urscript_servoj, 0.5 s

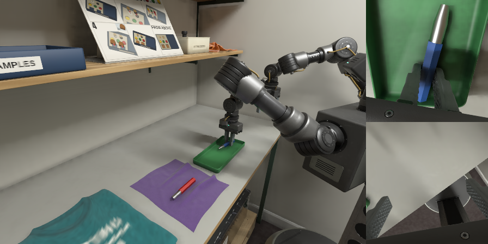R joints 146 -15 -122 83 -43 59 -161, 449 87 156, 0 0 -100, 0 -100 0, 110. L joints -36 137 35 127 -59 22 89, 422 351 18, 0 0 -100, 96 30 0, 19. Torso joints 554. Camera -308 971 527, 83 -40 -39, -43 -90 1
servoj([2.5519, -0.2676, -2.1319, 1.4530, -0.7445, 1.0213, -2.8175]) # right
rq_move(0) # right
servoj([-0.6261, 2.3925, 0.6155, 2.2112, -1.0226, 0.3885, 1.5485]) # left
rq_move(211) # left
set_torso([0.554])

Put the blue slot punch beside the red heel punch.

servoj([2.5508, -0.2722, -2.1340, 1.4470, -0.7444, 1.0245, -2.8187]) # right
servoj([-0.4040, 2.2922, 0.5364, 2.2227, -1.1458, 0.5145, 1.4222]) # left
rq_move(255) # left
